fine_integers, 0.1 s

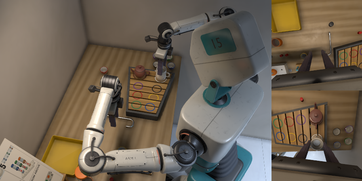R 449 -189 123, 0 0 -100, 33 -94 0, 54. L 410 220 138, 0 0 -100, 52 -86 0, 41. Base. Camera -94 645 1159, 41 -47 -78, -76 -65 -1
44854,-18931,12287,-30968,-5253,16,5447,41008,21963,13801,-30268,-8401,-43,4096,0,0,0

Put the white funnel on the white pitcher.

44827,-18905,12065,-30962,-5266,-7,5015,41001,21982,13792,-30267,-8403,-40,4096,-3,3,1
